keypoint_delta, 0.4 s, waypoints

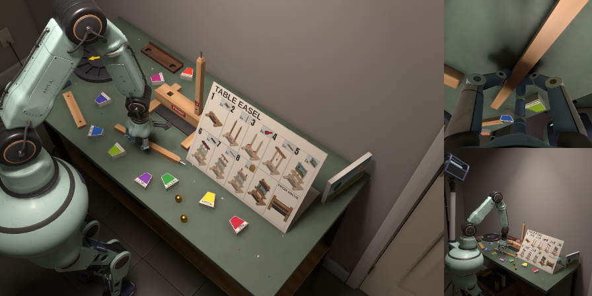R -285 1284 945, -12 99 9, -54 1 -84, 13, tips 0 -21 146, 7 10 141, -5 9 141. Base. Camera 1304, 0 81 58, 100 0 0

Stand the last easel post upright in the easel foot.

R500478502497501491511501512t500519490i488488491m510488491 B500500500
